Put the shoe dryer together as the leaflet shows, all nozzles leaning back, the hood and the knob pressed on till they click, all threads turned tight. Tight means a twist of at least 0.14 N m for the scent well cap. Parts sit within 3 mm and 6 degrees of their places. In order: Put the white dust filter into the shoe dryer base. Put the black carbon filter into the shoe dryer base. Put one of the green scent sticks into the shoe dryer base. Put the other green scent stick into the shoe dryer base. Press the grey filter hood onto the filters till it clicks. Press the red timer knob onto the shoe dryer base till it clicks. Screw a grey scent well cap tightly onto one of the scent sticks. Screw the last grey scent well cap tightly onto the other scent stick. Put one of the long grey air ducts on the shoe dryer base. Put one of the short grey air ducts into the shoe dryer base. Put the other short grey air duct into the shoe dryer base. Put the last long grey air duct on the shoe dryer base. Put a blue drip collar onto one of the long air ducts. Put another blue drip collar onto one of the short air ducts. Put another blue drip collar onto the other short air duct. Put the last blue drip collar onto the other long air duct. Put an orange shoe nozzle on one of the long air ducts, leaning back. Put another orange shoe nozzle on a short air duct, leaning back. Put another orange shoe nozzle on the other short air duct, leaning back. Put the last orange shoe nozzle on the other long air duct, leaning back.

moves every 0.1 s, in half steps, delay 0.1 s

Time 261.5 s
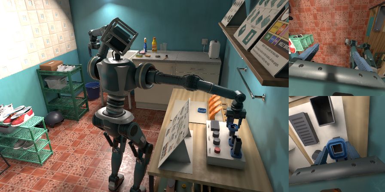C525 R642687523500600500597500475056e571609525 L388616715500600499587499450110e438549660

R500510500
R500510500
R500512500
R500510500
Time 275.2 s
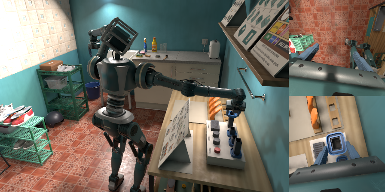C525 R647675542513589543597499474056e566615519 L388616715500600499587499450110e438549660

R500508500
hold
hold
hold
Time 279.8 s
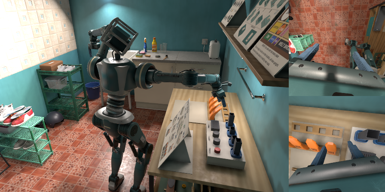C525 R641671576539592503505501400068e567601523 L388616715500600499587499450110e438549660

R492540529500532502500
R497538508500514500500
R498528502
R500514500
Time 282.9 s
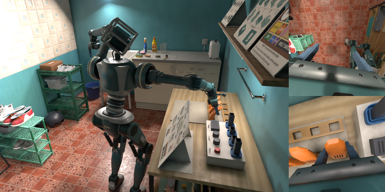C525 R639694583536593491476500403053e576612534 L388616715500600499587499450110e438549660

R500464500
R498444500
R500432496
R499430470
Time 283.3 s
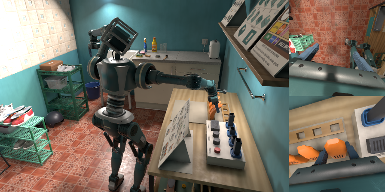C525 R639686583536593491476500403053e575610532 L388616715500600499587499450110e438549660

R499436442e466464455
R499448418
R498464404500502498500
R497472396
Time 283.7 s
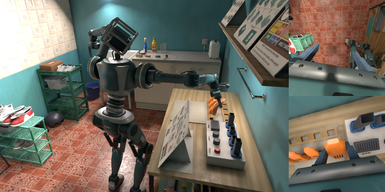C525 R639671568537593491476500403053e565599521 L388616715500600499587499450110e438549660

R497472398
R497470396
R497470398500502498500e451480464
R497470400
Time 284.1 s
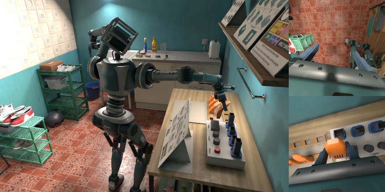C525 R639665545537592490475500403053e554592512 L388616715500600499587499450110e438549660

R497470398
R497470398500500498500
R499470398
R499470398
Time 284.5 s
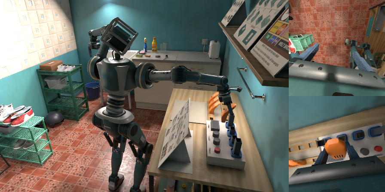C525 R638658522539592490475500403053e545590507 L388616715500600499587499450110e438549660

R499472398498502498500e474512482
R499470398
R497472400
R497470400500500498500
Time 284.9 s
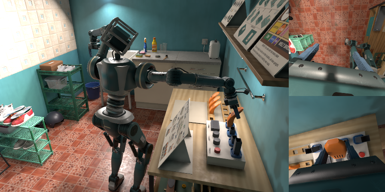C525 R638653502540591489474500403053e541592504 L388616715500600499587499450110e438549660

R497470398
R498472406498500498500
R501480420
R502506448
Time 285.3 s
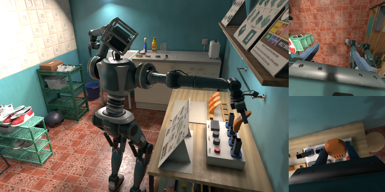C525 R637646478540591489474500403053e543596504 L388616715500600499587499450110e438549660

R500532478
R501532492
R500520498
R498510502
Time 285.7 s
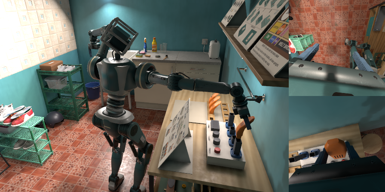C525 R638651473541591488474499403053e544599503 L388616715500600499587499450110e438549660

hold
R500500500
hold
R502500500
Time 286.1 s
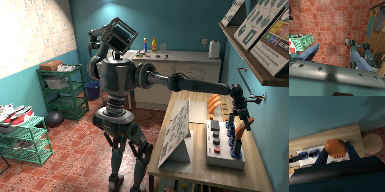C525 R637652473540591488474499403053e544599503 L388616715500600499587499450110e438549660

R504500498502500500500
R505502494502498500500
R507504491502498500500
R505504494502498500500
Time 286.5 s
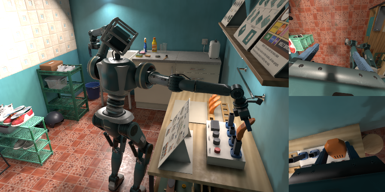C525 R638652472541591490475500403053e545600504 L388616715500600499587499450110e438549660

R504506498
R500510500
R500512500
R500510500
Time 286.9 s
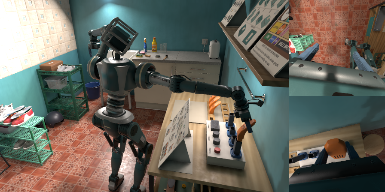C525 R639654471541591491475501403053e546602504 L388616715500600499587499450110e438549660

R500510500
R500510500
R500510500
R500510500
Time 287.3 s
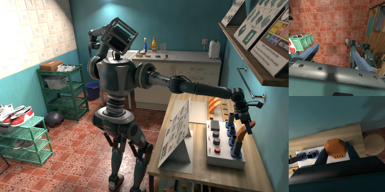C525 R639656471541591491475501403053e546603504 L388616715500600499587499450110e438549660

R500510500
R500510500
R500510502
R500510502
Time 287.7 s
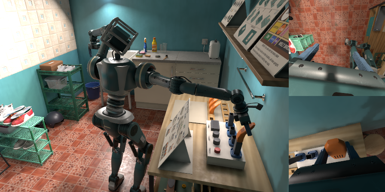C525 R639659471541591491475501403053e546604504 L388616715500600499587499450110e438549660

R500510500
R500512500
R500512500
R500516500
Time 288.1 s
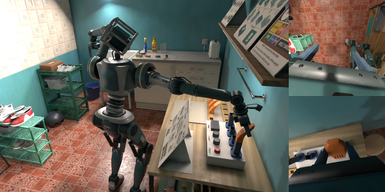C525 R639660471541591490475501403053e547604504 L387616715500600499587499450110e438549660

R502502500
hold
hold
hold
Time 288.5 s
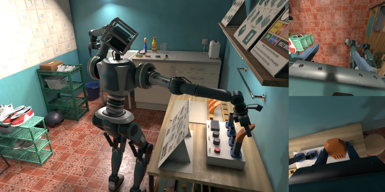C525 R639660471541591491475501403053e547604504 L388616715500600499587499450110e438549660

hold
hold
R500494500
R500488500
hold
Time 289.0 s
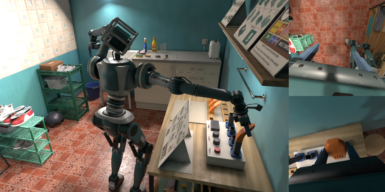C525 R639659471541591491475501403053e546604504 L388616715500600499587499450110e438549660

hold
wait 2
R500504500
R500508502498500498500
R500510502
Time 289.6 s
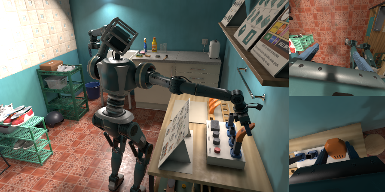C525 R639659471541591490475501403053e546604504 L388616715500600499587499450110e438549660

R500508500
R498508500
R500512500
R502502500
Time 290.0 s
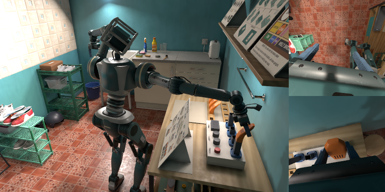C525 R639660472542590489475500403053e546604504 L387616715500600499587499450110e438549660

R502502500
hold
hold
hold
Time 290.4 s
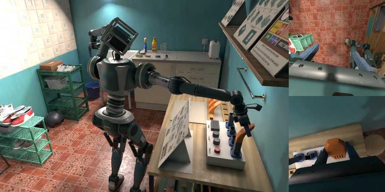C525 R639660471542590490475500403053e546604504 L388616715500600499587499450110e438549660

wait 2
R500504500
R500508500
R500510500
R502514500
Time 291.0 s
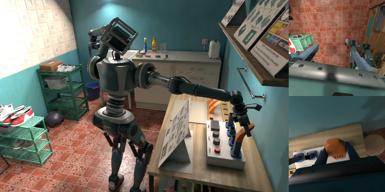C525 R639660472542590489475500403053e546604504 L387616715500600499587499450110e438549660

hold
hold
R502504498
hold
hold
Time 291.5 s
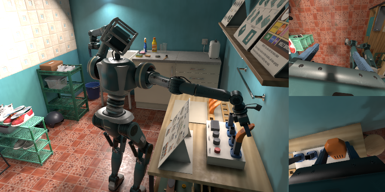C525 R639660471542590490475500403053e546604504 L388616715500600499587499450110e438549660

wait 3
R502506500
hold
R500506500
R500506498
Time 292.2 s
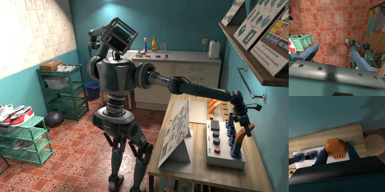C525 R639660471542590490475500403053e546604504 L388616715500600499587499450110e438549660

R502506496
R500508498
hold
R500506502
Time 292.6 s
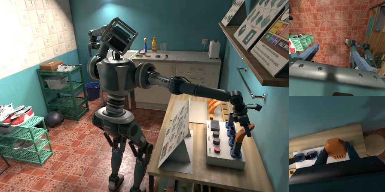C525 R639660471542590490475500403053e546604504 L388616715500600499587499450110e438549660

hold
R502508500500500500500
R504506500
hold
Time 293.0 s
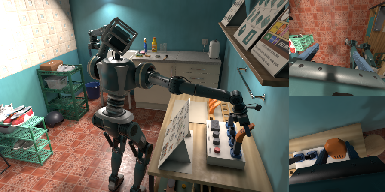C525 R639660472542590489475500403053e546604504 L388616715500600499587499450110e438549660

R506508499
R504506498
R502506496
R500508496
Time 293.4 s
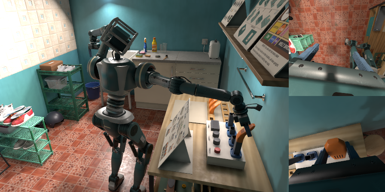C525 R639660471542590489475500403053e546604504 L388616715500600499587499450110e438549660

hold
R498506496
R496506496
hold
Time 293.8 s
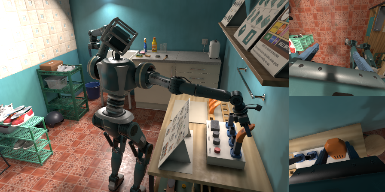C525 R639660471542590490475501403053e546604504 L388616715500600499587499450110e438549660

R498508496
R498508498
hold
R498506500
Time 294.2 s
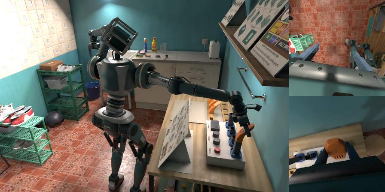C525 R639660471543590490475501403053e545604503 L388616715500600499587499450110e438549660

hold
R498508502
R500508502
R502506504
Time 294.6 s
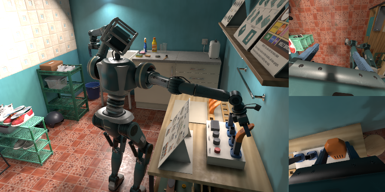C525 R638660472543590489475500403053e545603503 L388616715500600499587499450110e438549660

hold
R502508502
R504508502
R504506502
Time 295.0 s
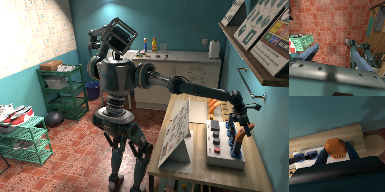C525 R639660472542590489475500403053e545603503 L388616715500600499587499450110e438549660

R506506501
hold
R506506499
hold
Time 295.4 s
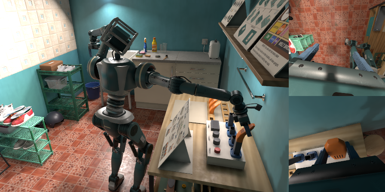C525 R639660472542590489475500403053e546603504 L388616715500600499587499450110e438549660

R502508500
R502508498
R502506496
hold
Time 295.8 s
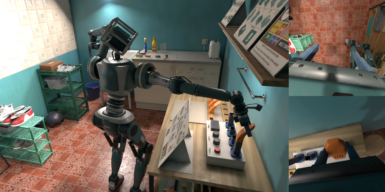C525 R640660471542590490475500403053e547604504 L388616715500600499587499450110e438549660

R502508496
R500508496
R498506496
hold
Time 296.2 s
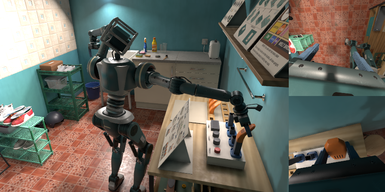C525 R639660471542590490475501403053e546604504 L388616715500600499587499450110e438549660

R497508494
hold
R496506494
R496508494
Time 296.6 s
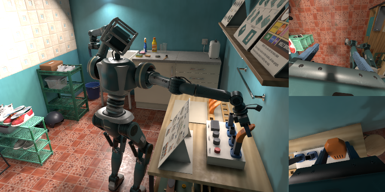C525 R639660471542590490475501403053e546604504 L388616715500600499587499450110e438549660

R496508496
R496506496
hold
R496508496
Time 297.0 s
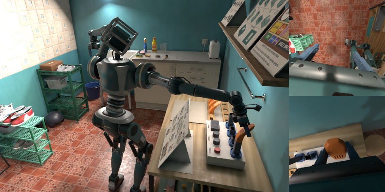C525 R638660471543590490475502403053e545604503 L388616715500600499587499450110e438549660

R496508500
hold
R496506500
R498508502
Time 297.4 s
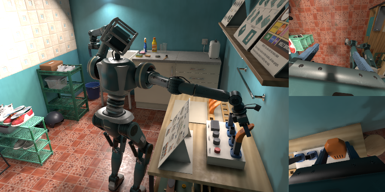C525 R638660471543590490475501403053e544603503 L388616715500600499587499450110e438549660

R500508502
R502506502
R502506504
R502508504
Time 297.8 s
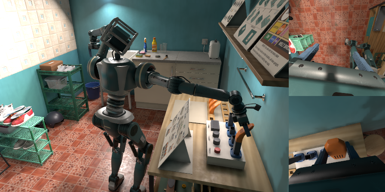C525 R638660472542590489475500403053e545603503 L388616715500600499587499450110e438549660

R502506504
R504506502
R504506504
R502508504
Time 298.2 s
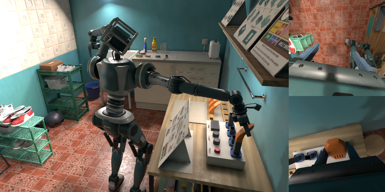C525 R639660472542590489475500403053e545603503 L388616715500600499587499450110e438549660

R502506502
hold
R502508502
R502508502502498500500
hold
R506506501
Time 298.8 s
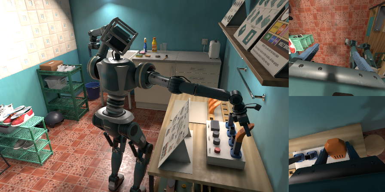C525 R639660472542590489476500403053e545603504 L387616715500600499587499450110e438549660

R508506503
R508508501
hold
R502506502
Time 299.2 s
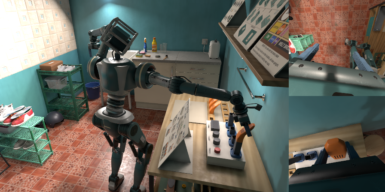C525 R640660472542590489476500403053e547603504 L388616715500600499587499450110e438549660

hold
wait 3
R502508502
R502508500
R504506498
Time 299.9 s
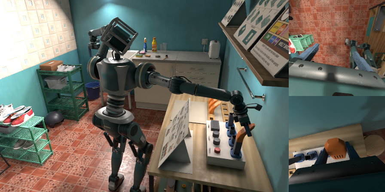C525 R640660472542590489476500403053e546604504 L387616715500600499587499450110e438549660

R504506496
R504508496
hold
R500506498
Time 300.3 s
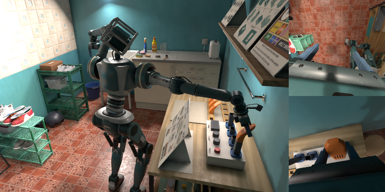C525 R640660471542590490476501403053e547604504 L388616715500600499587499450110e438549660

R498506496
R497508494
hold
R497508494
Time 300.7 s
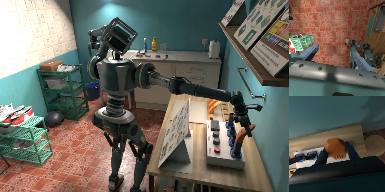C525 R639660471542590491476501403053e547604504 L387616715500600499587499450110e438549660

hold
R496506496
R496508496
R496508496
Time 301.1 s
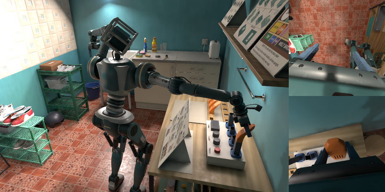C525 R639660471543590491476502403053e546604504 L388616715500600499587499450110e438549660

R496506496
R496508498
hold
R498506500
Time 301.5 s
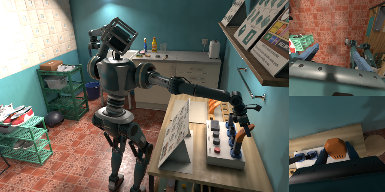C525 R639660471543590491476501403053e545604503 L388616715500600499587499450110e438549660

R500508502
R500508502
R502506502
hold
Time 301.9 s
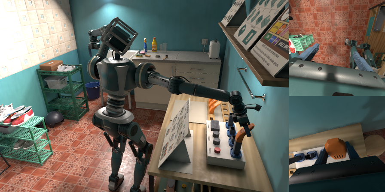C525 R639660471543590490476501403053e545603503 L388616715500600499587499450110e438549660

R504508500
R502506498500504502500
hold
R502506500500498500500
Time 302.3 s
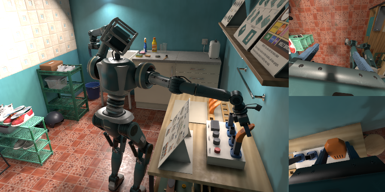C525 R639660471541590489474500403053e546603504 L388616715500600499587499450110e438549660

R502508500500492500500
hold
R502506498500500500500
R502506498500506500500
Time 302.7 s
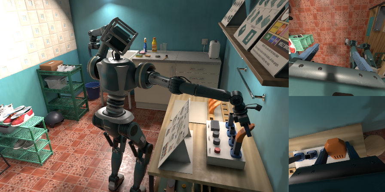C525 R639660471542590491477501403053e546604504 L388616715500600499587499450110e438549660

hold
R500508498500500500500
R500506498500494500500
R500506500500494500500
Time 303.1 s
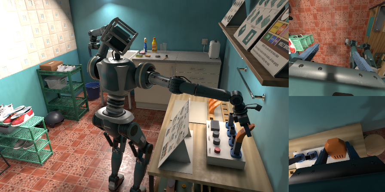C525 R639660471542590490476501403053e546604504 L388616715500600499587499450110e438549660

R500508498
R500506498498504500500
R500506498498506500500
R502508498
